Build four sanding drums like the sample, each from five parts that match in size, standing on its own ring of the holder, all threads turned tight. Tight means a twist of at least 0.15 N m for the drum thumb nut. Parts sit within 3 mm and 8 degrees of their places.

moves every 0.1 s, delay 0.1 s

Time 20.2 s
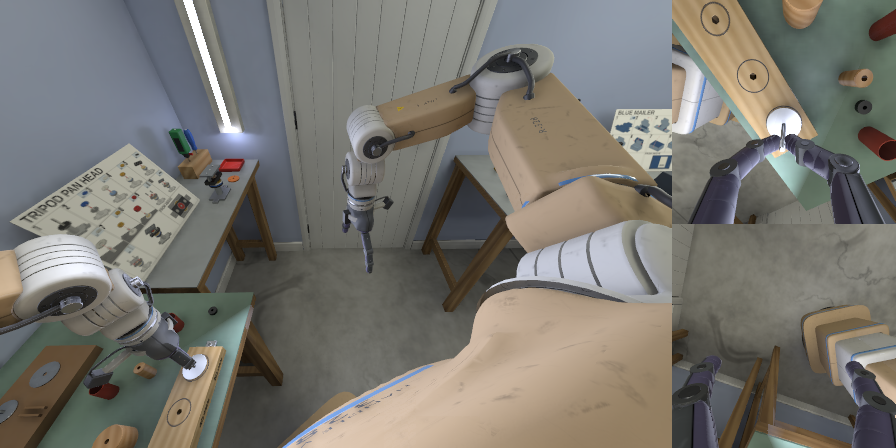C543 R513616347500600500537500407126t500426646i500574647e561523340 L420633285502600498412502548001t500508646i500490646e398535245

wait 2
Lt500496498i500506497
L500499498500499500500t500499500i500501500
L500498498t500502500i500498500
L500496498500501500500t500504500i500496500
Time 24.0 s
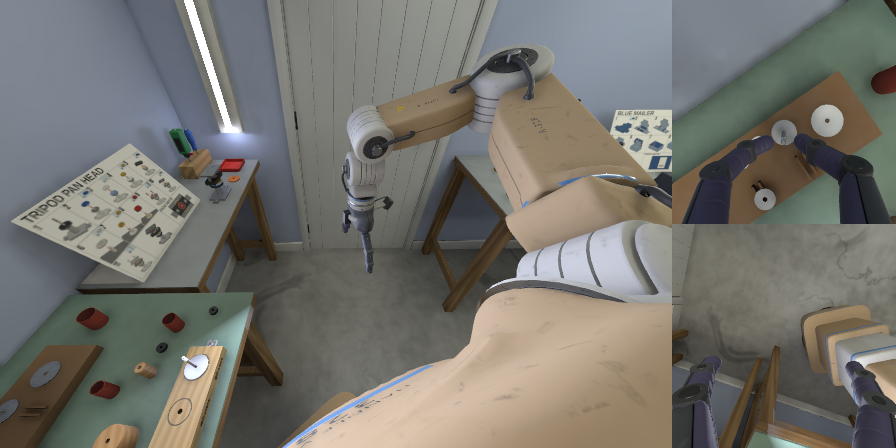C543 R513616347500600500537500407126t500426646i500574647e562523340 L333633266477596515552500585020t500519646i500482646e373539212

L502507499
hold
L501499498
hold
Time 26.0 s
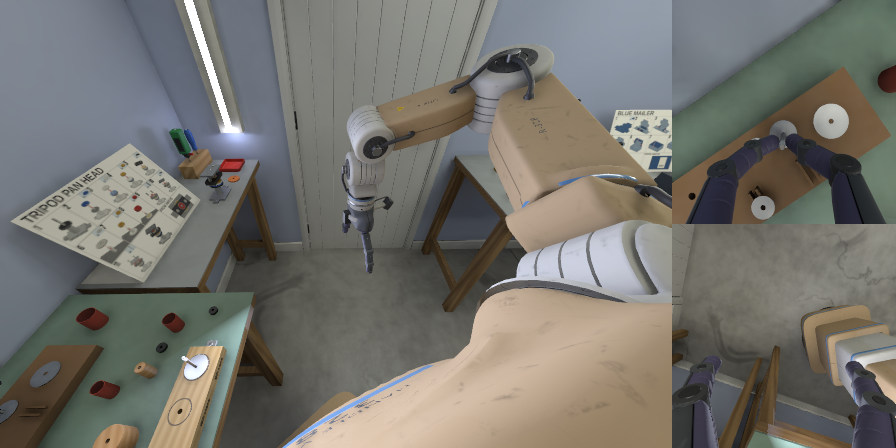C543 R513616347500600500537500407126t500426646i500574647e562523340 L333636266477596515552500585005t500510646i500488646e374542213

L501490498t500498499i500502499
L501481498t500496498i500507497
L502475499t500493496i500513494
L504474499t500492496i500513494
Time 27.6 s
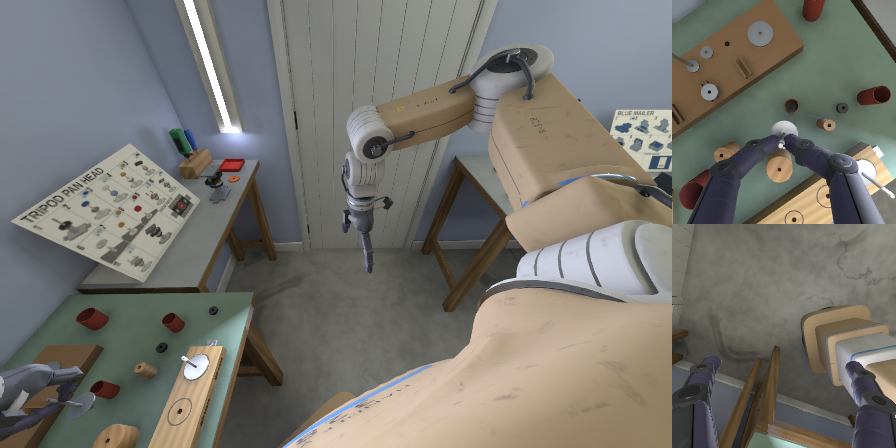C543 R513616347500600500537500407126t500426646i500574647e561523340 L387620266476596515552500585001t500507646i500490646e376528215

L559499499e531484542
L556499500e534488541
L550502499e532498536
L544506498500499499500e533499532
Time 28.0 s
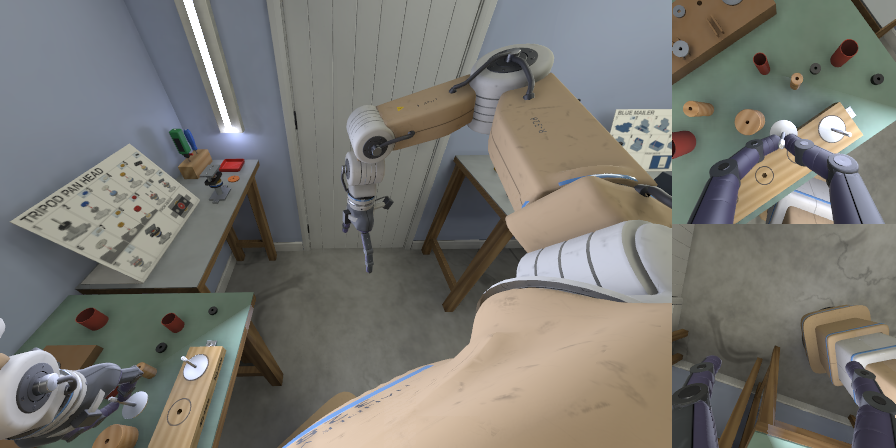C543 R513616347500600500537500407126t500426646i500574647e561523340 L411620266476596515552500585001t500507646i500490646e389522233

L527511498e524500521
L512513498e514505512
L504509498
hold
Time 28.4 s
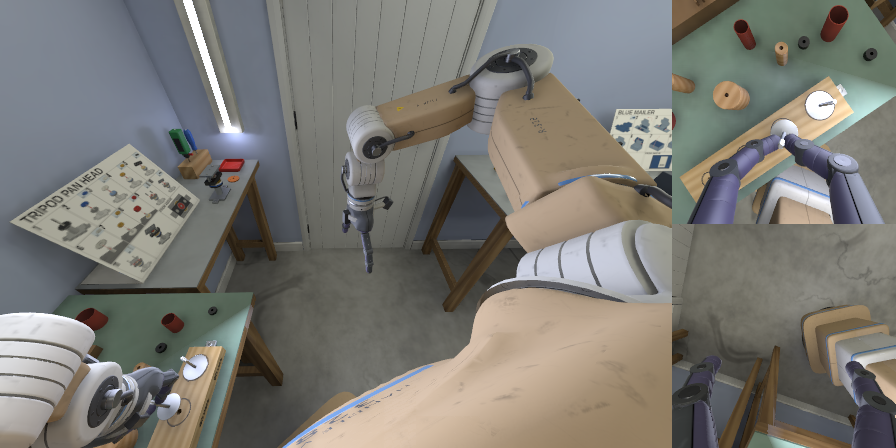C543 R513616347500600500537500407126t500426646i500574647e561522340 L421625266476596515552500586001t500507646i500490646e400522243

hold
L501498499
hold
L500500499500497500500
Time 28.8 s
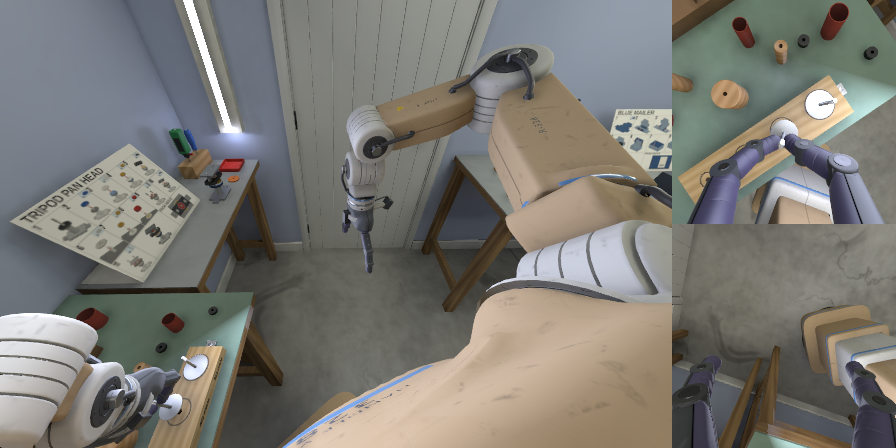C543 R513616347500600500537500407126t500426646i500574647e561523340 L422625266477596515552500586001t500507646i500490646e400523244

L499501498500494500500
L499502498500491499500
L499503498500489499500
L499504498500490499500
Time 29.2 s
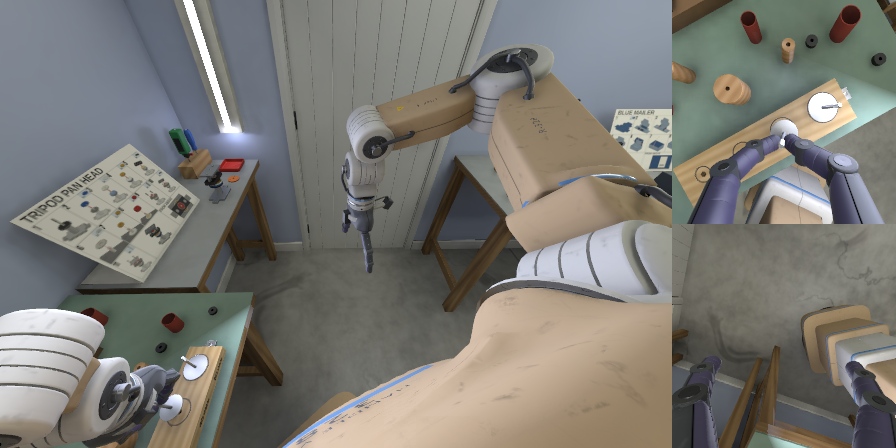C543 R513616347500600500537500407126t500426646i500574647e561522340 L421626266476596512542499591001t500507646i500490646e400524244

L499506498500493500500
L500506498500496500500
L500505499500500500500
L500503498500507500500
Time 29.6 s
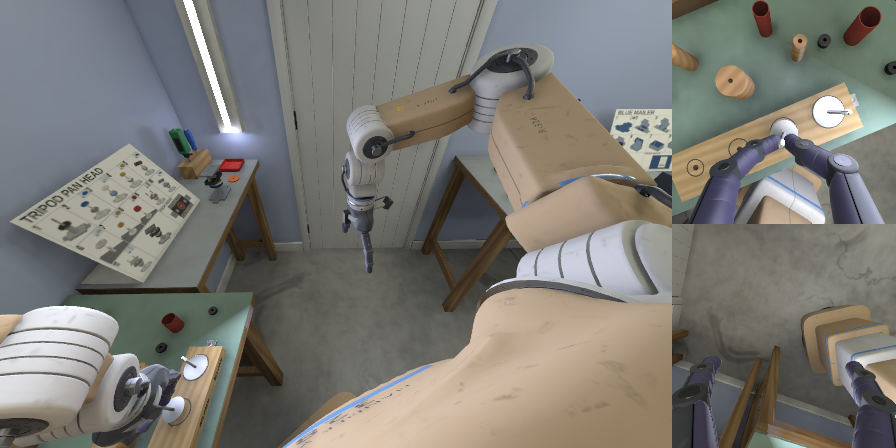C543 R513616347500600500537500407126t500426646i500574647e561523340 L421629266475596509534500594001t500507646i500490646e401526245

L500502497500515500500
L500502498500518500500
L500502498500518500500
L499501497500519500500
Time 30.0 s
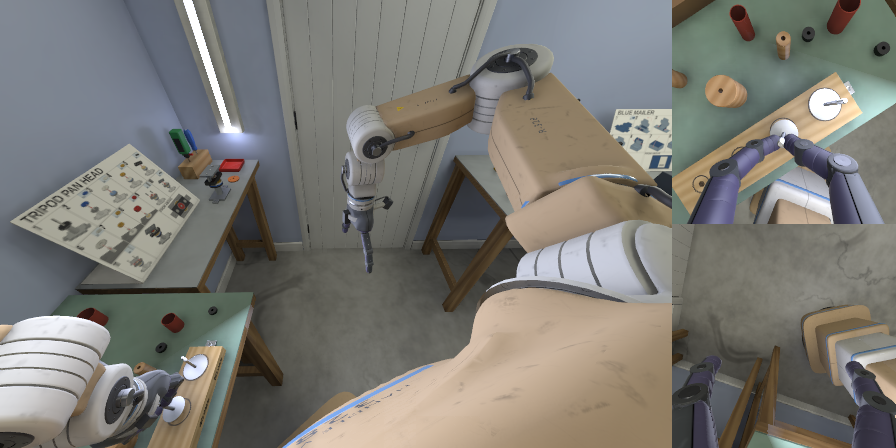C543 R513616347500600500537500407126t500426646i500574647e561523340 L421630266478596514553500585000t500505645i500493645e399527245

L499500498500517499500
L500502498t500493497i500510495
L501505498500500500500
L501507499500496500500
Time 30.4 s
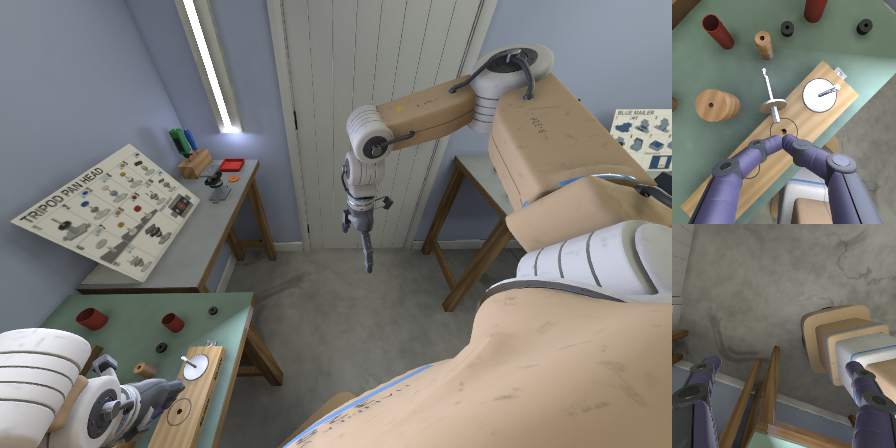C543 R513616347500600500537500407126t500426646i500574647e561523340 L421631265481597518567500574000t500505645i500493645e396528242

L500507499501495500500
L500506498501495500500
L500505498500496500500t500499499i500502499
L500502499500498500500
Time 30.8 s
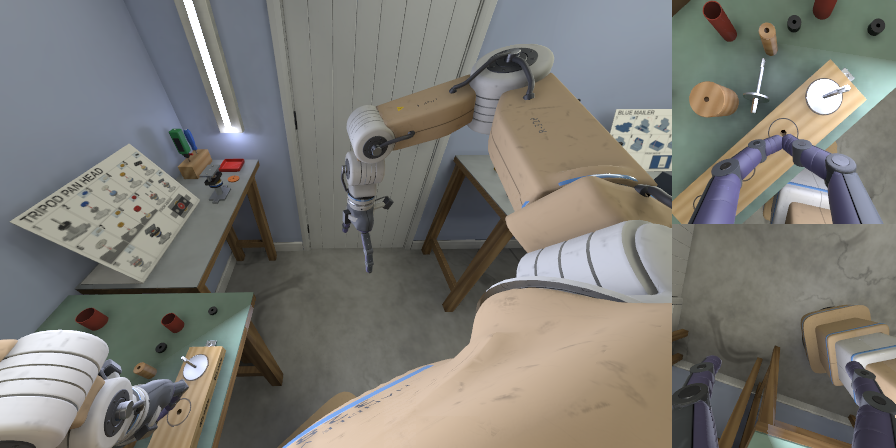C543 R513616347500600500537500407126t500426646i500574647e561523340 L421635265480597517562500578000t500504645i500493645e397531244

Lt500500499i500502499
hold
hold
Lt500498500
